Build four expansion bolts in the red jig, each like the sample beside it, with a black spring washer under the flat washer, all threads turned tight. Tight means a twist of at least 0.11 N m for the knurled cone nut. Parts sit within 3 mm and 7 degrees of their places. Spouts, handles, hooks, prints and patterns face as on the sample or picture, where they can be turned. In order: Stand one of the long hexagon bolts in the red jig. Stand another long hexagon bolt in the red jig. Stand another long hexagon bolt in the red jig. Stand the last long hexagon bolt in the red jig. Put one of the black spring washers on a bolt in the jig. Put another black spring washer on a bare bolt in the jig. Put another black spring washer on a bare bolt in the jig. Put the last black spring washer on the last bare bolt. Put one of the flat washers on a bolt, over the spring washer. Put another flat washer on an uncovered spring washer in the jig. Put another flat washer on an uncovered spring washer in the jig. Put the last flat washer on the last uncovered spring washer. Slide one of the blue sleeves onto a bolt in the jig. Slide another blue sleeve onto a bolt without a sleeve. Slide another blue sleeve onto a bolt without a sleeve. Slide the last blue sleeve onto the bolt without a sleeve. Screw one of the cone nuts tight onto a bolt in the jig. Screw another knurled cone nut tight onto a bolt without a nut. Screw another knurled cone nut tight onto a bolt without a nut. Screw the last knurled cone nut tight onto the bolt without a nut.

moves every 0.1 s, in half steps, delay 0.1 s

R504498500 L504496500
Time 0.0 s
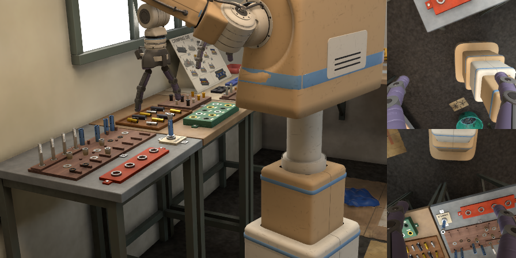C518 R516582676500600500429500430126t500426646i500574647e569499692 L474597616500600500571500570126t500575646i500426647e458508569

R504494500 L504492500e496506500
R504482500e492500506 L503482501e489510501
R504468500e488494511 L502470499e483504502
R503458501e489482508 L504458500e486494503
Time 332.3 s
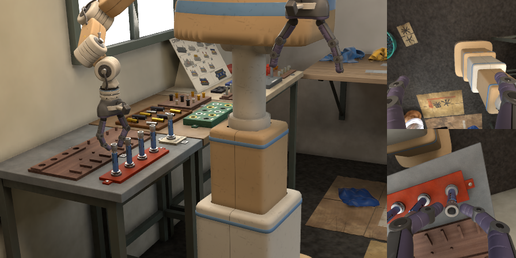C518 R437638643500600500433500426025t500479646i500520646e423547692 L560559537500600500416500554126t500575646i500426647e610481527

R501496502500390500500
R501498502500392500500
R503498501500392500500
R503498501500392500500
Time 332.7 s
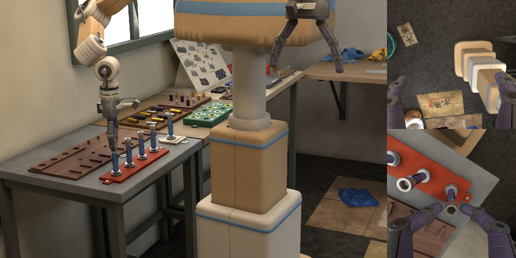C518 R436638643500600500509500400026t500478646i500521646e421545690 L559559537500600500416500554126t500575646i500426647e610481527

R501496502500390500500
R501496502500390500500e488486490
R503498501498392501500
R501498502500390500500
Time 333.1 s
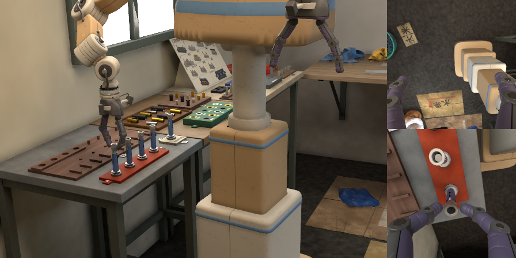C518 R436638643500600500580500440026t500478646i500521646e419543689 L559559537500600500416500554126t500575646i500426647e610481527

R501498502500392500500
R501496502500390500500
R503496501500390500500
R503498501500388500500
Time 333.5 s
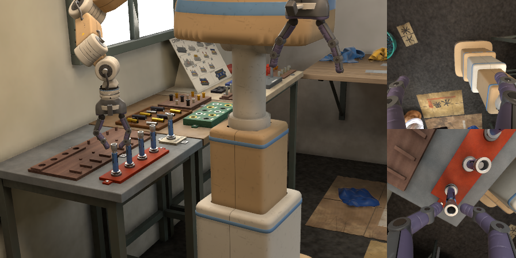C518 R436637643500600500598500518026t500478646i500521646e418541688 L559559537500600500416500554126t500575646i500426647e610481527

R501498502500390500500
R501498502500390500500
R501496502498390501500
R501496502500390500500
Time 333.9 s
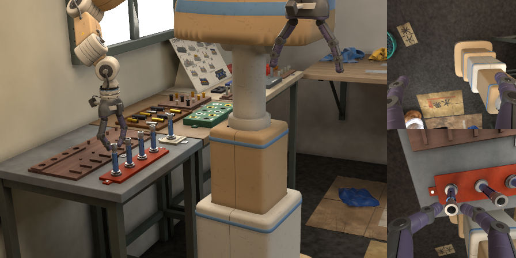C518 R437638643500600500553500585026t500478646i500521646e416540686 L559559537500600500416500554126t500575646i500426647e610481527

R501498502500390500500
R503498501499392498500
R503496501499388498500
R504498503500388500500
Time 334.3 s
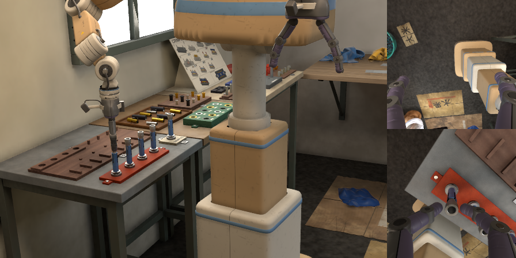C518 R436637643501600500474500596026t500478646i500521646e415538685 L559559537500600500416500554126t500575646i500426647e610481527

R501498502498390501500
R503498501498394501500
R503496501500398500500
R503496501500436500500
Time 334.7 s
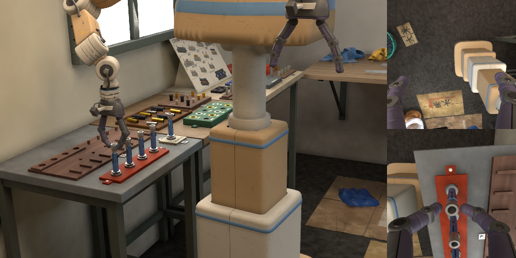C518 R437638644500600500412500547026t500478646i500521646e414537684 L559559537500600500416500554126t500575646i500426647e610481527

R501498502500476500500
R501498502
hold
Rt500504500i500496500
hold
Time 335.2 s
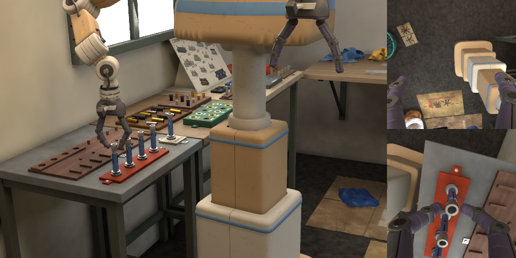C518 R437637643500600500404500528026t500478646i500521646e414537683 L559559537500600500416500554126t500575646i500426647e610481527

Ri500496500
Rt500504500i500496500
Ri500496500
Rt500499500i500499500
Rt500502499i500494498
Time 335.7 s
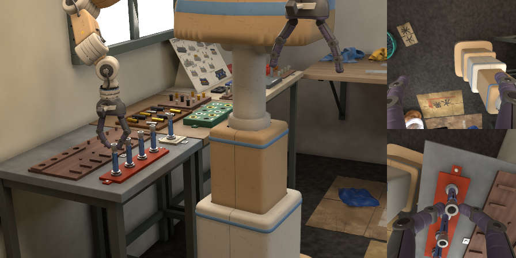C518 R437637643500600500404500529017t500483646i500517647e414537683 L559559537500600500416500554126t500575646i500426647e610481527

Rt500504498i500492497
R501498502500508500500
R501498502500546500500t500506498
R503498501500586500500
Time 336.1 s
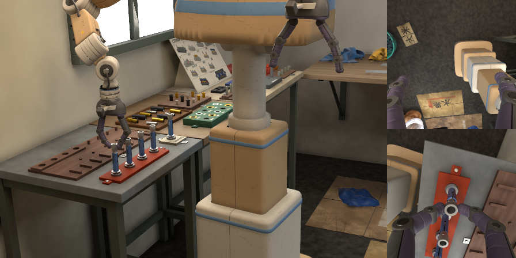C518 R436637643500600500405500531016t500483645i500516646e414537683 L559559537500600500416500554126t500575646i500426647e610481527

R503498501500606500500t500505499
R503498501500610500500e501502502
R501498502500608500500
R501498502500608500500
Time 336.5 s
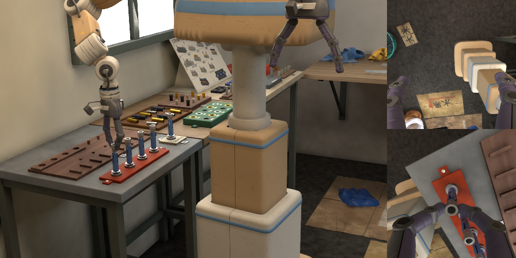C518 R437638643501600500450500587016t500483646i500516646e415537685 L559559537500600500416500554126t500575646i500426647e610480527

R501498502501610502500
R503498501501608502500
R503498501500608500500
R503498501500610500500
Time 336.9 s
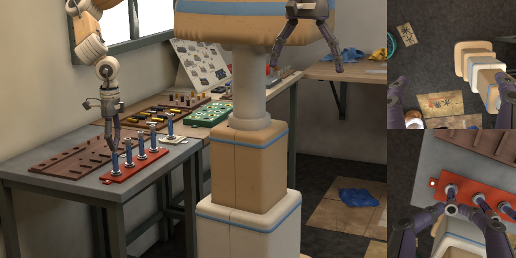C518 R437638643500600500529500596016t500483646i500516646e416539686 L559559537500600500416500554126t500575646i500426647e610481527

R501498502500610500500
R501498502500610500500
R501498502500608500500
R503498501500610500500
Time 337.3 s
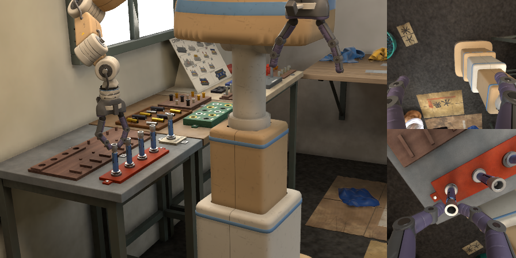C518 R436638643500600500590500544016t500483646i500516646e417540688 L559559537500600500416500554126t500575646i500426647e610480527

R503498501502610499500
R501498502502608499500
R503498501500610500500
R503498501500610500500e503506501
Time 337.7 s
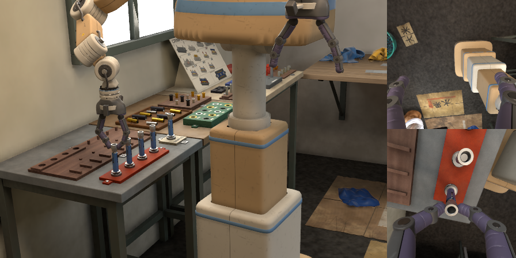C518 R436638643501600500593499464016t500483646i500516646e419542689 L559559537500600500416500554126t500575646i500426647e610481527

R503498501500608500500
R501498502500610500500
R501498502500608500500
R501498502500610500500
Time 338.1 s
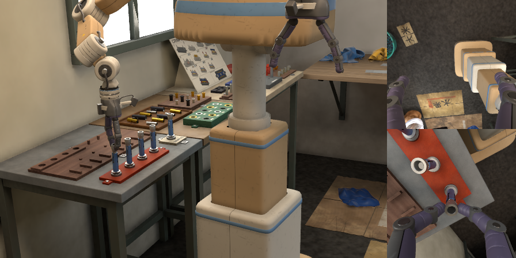C518 R437638643501600500536500407016t500483646i500516646e420544690 L559559537500600500416500554126t500575646i500426647e610481527

R503498501500610500500
R503498501500610500500
R503498501500608500500
R501498502500610500500
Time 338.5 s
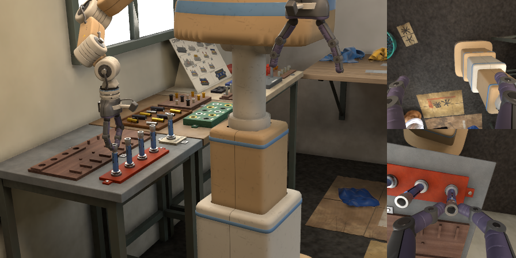C518 R437638643501600500456500410016t500483646i500516646e422546691 L559559537500600500416500554126t500575646i500426647e610481527

R501498502500612500500
R504498503502602499500
R503498501500564500500
R501498502501524502500
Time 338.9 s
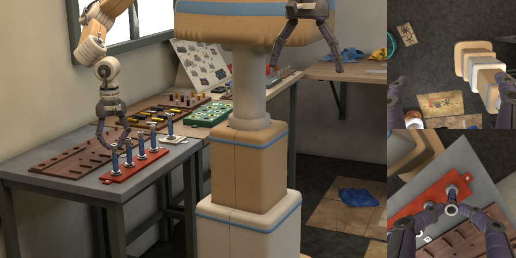C518 R437638643501600500405501469016t500484646i500516646e424548692 L560559537500600500416500554126t500575646i500426647e610481527

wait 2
Rt500504499i500495499
Rt500501500i500498500
Rt500499500i500501500
Rt500497500i500503500
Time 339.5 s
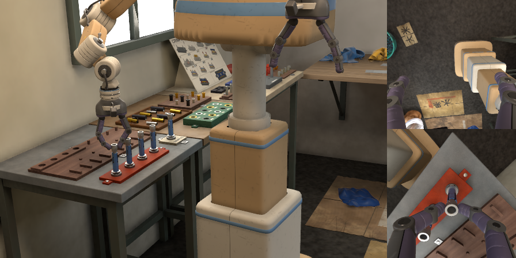C518 R437638644500600500402500479018t500483646i500517647e424549692 L560559537500600500416500554126t500575646i500426647e610481527

Rt500496500i500503500
hold
Ri500502500
hold
R503496501500492500500
R503496501500454500500
R501498502500414500500
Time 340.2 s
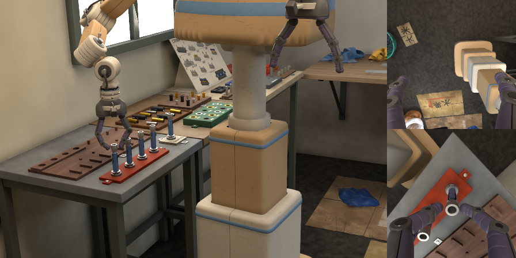C518 R437638644500600500403500477025t500479646i500520647e424549692 L560559537500600500416500554126t500575646i500426647e610481527

R501498502499394498500
R501498502499390498500e486484491
R503498501498392501500
R501498502498390501500
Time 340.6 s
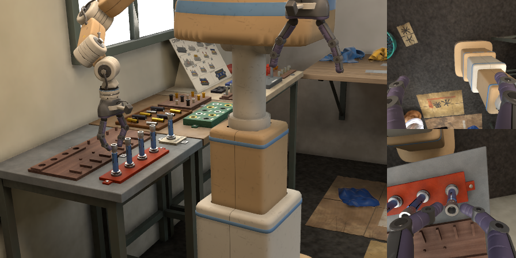C518 R437638644501600500442501419025t500479646i500520647e422546691 L559559537500600500416500554126t500575646i500426647e610481527

R501498502500390500500
R501496502500390500500
R503496501500392500500
R503498501500390500500
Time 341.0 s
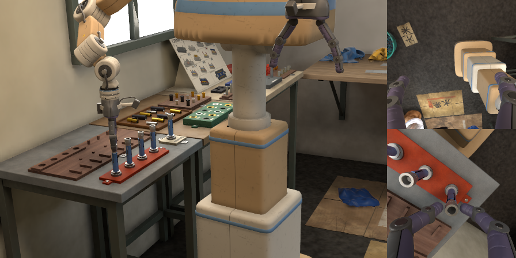C518 R436638644500600500521500402025t500479646i500521647e420544690 L560559537500600500416500554126t500575646i500426647e610481527

R501498502500392500500
R501498502500392500500
R501498502500390500500
R501498502500390500500
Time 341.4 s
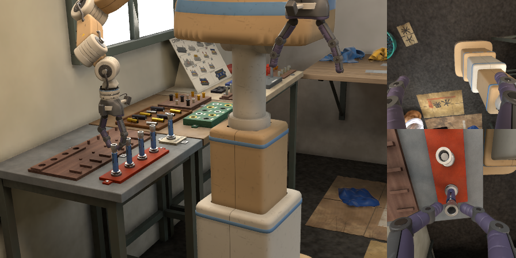C518 R436638644500600500586500449025t500479646i500521647e419542689 L559559537500600500416500554126t500575646i500426647e610480527

R503496501500392500500
R503496501500388500500
R501498502500392500500
R501498502499392498500
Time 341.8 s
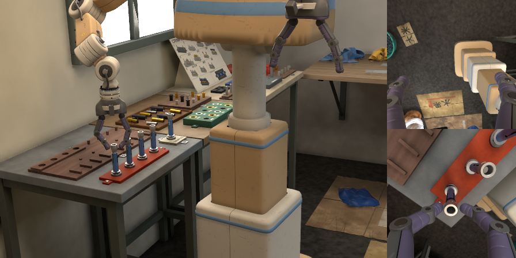C518 R436638643500600500596500529025t500479646i500521647e417541687 L559559537500600500416500554126t500575646i500426647e610480527

R501498502497392499500
R501498502498390501500
R501496502500390500500
R503496501500390500500
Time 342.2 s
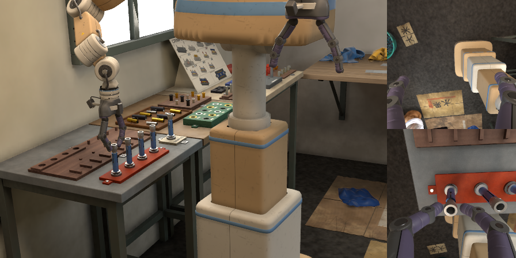C518 R436638644500600500544500590025t500479646i500521647e416539687 L559559537500600500416500554126t500575646i500426647e610480527

R502498499498388501500
R501498502498392501500
R501498502500392500500
R503498501500390500500
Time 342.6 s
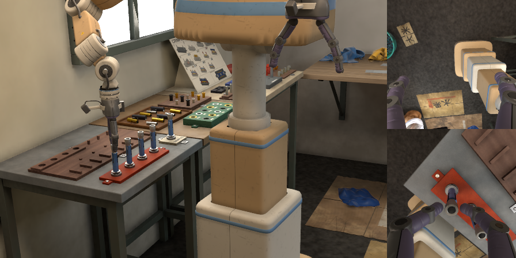C518 R436638644500600500463500593025t500479646i500521647e415538685 L559559537500600500416500554126t500575646i500426647e610480527

R503498501500390500500e491490487
R501498502500396500500
R501496502500436500500
R501496502500478500500
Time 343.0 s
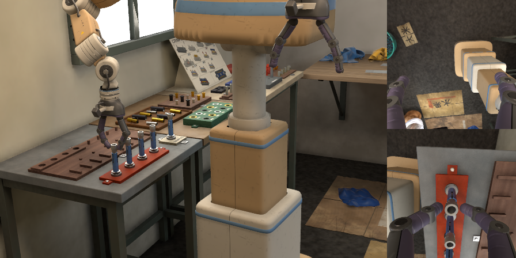C518 R436638643500600500407500538025t500479646i500521647e414536683 L560559537500600500416500554126t500575646i500426647e610481527

R501498502
hold
Rt500505500i500495500
hold
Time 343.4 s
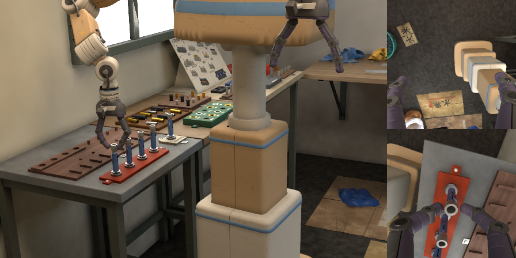C518 R436638644500600500404500529025t500479646i500520647e414536683 L559559537500600500416500554126t500575646i500426647e610481527

Rt500505500i500495500
Ri500494500
Rt500503499i500495498
Rt500506497i500491496
R501498502500508500500
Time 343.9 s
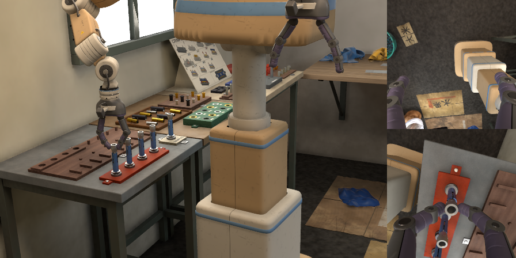C518 R436638644500600500404500529016t500483647i500516647e414536683 L560559537500600500416500554126t500575646i500426647e610481527

R501498502500546500500t500507498i500491497
R503496501500586500500
R503496501500606500500
R501498502500608500500
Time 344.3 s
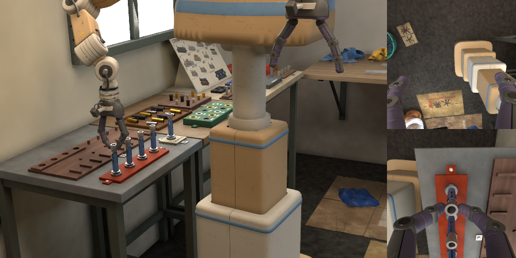C518 R436638644501600500419500559015t500484646i500516647e414537684 L559559537500600500416500554126t500575646i500426647e610481527

R501498502501610502500
R501496502501610502500
R503498501500612500500
R503498501500610500500
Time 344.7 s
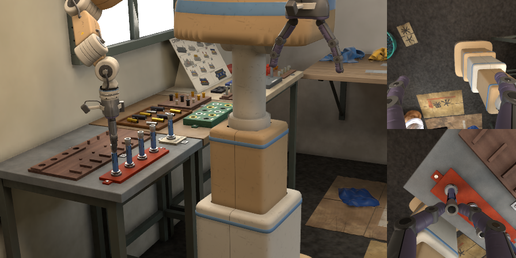C518 R436638644500600500488500599015t500484646i500516647e415538685 L560559537500600500416500554126t500575646i500426647e610481527

R503498501500610500500
R501498502500608500500
R501498502500610500500
R501498502500608500500
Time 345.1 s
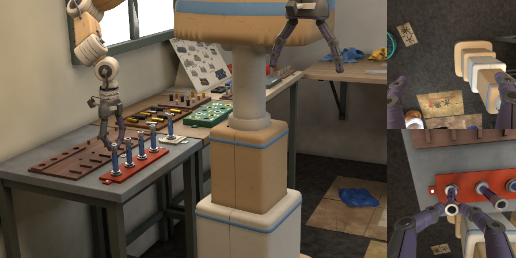C518 R436638644501600500565500576015t500484646i500516647e417540687 L559559537500600500416500554126t500575646i500426647e610481527

R503498501500608500500
R503496501501608502500
R501496502502610499500
R501498502500608500500e502504499
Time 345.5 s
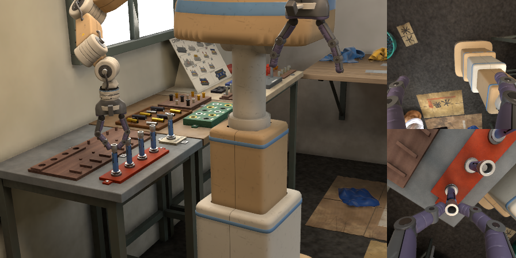C518 R436638643500600500600500504015t500484646i500516647e418542688 L559559537500600500416500554126t500575646i500426647e610481527

R503498501500608500500
R503498501500610500500
R503498501500610500500
R501496502500608500500
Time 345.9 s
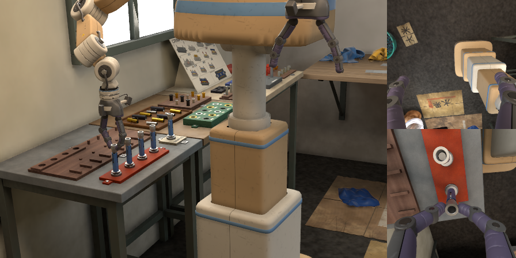C518 R436638644500600500570500429015t500484646i500516647e419543689 L559559537500600500416500554126t500575646i500426647e610481527

R501498502500610500500
R501498502500610500500
R503496501500608500500
R503498501500610500500
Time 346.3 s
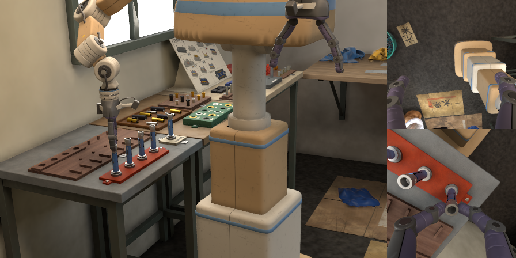C518 R436638644500600500496500400015t500484646i500516647e421545691 L559559537500600500416500554126t500575646i500426647e610481527

R503498501500608500500
R501498502500608500500
R501498502500610500500
R501496502500602500500
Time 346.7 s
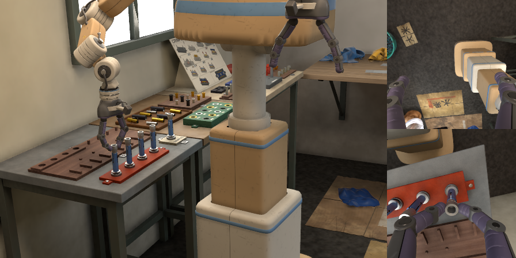C518 R436638643500600500424500435015t500484646i500516647e423547692 L559559537500600500416500554126t500575646i500426647e610481527

R503498501500566500500
hold
R501496502
hold
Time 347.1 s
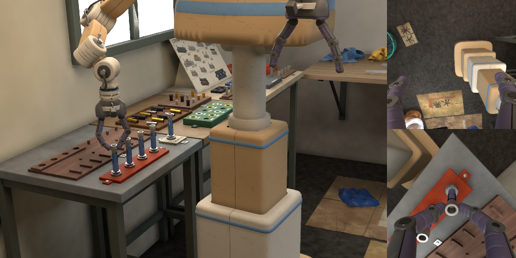C518 R436638643501600500402500479015t500484646i500516647e425549693 L559559537500600500416500554126t500575646i500426647e610481527

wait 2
Rt500503499i500495499
Rt500499500i500499500
Rt500498500i500502500
Rt500496500i500504500
Rt500495499i500505499
hold
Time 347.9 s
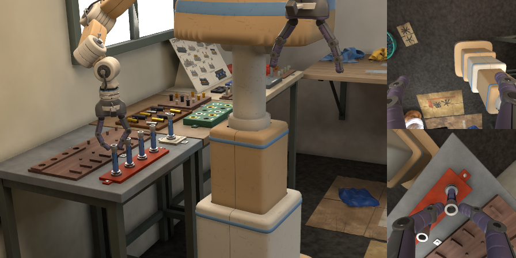C518 R436638644500600500402500479021t500481647i500519647e424548693 L560559537500600500416500554126t500575646i500426647e610481527

Rt500498500i500502500
hold
R503498501500476500500t500501500
R503498501500432500500i500499500
R501498502500402500500
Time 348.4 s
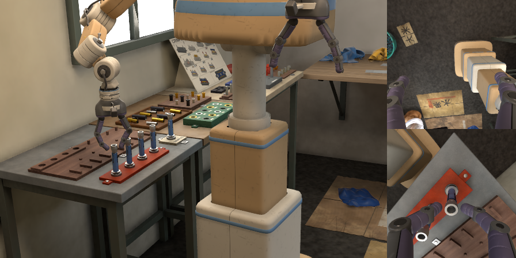C518 R436638644501600500404500472027t500478646i500522647e424548693 L560559537500600500416500554126t500575646i500426647e610481527

R501498502500394500500
R503498501500394500500e485486490
R503498501500392500500
R501496502498390501500
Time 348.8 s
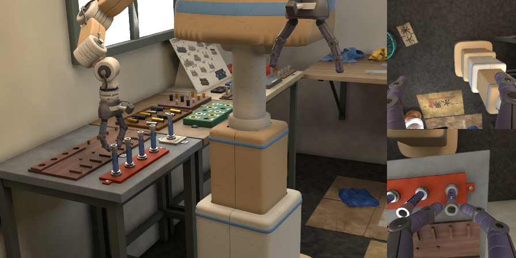C518 R436638644500600500451500413026t500478646i500521647e422546691 L559559537500600500416500554126t500575646i500426647e610481527

R501496502500392500500
R503498501500392500500
R503498501500392500500
R501498502500390500500
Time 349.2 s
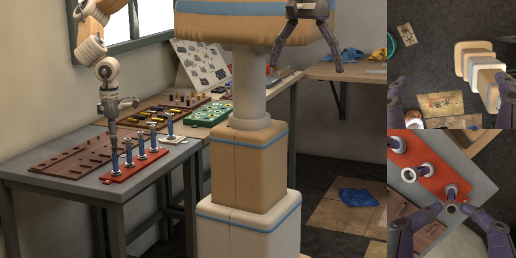C518 R436638644500600500530500405026t500478646i500521647e420544690 L560559537500600500416500554126t500575646i500426647e610481527

R501498502500392500500
R501498502500392500500
R503496501499390498500
R503496501499392498500
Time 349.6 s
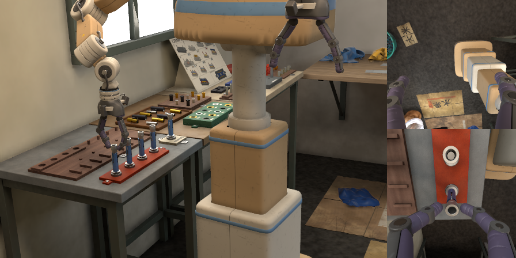C518 R436638644500600500591500458026t500478646i500521647e419542688 L559559537500600500416500554126t500575646i500426647e610481527

R501498502500390500500
R501498502498392501500
R501498502498392501500
R503496501498390501500
